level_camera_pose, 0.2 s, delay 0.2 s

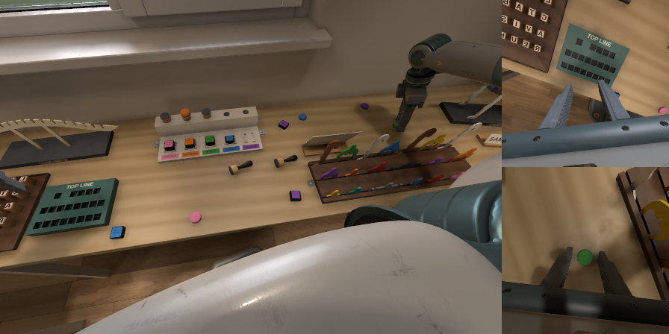R 570 529 524, 29 95 -11, -36 0 -93, 50. L -513 361 156, 0 100 0, 79 -1 62, 50. Base. Camera 548, 0 85 53, 100 0 0
R642632381529595489464500407050 L372590289500600500579499562050 B500500500

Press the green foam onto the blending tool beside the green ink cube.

R642633381528595490464501407050
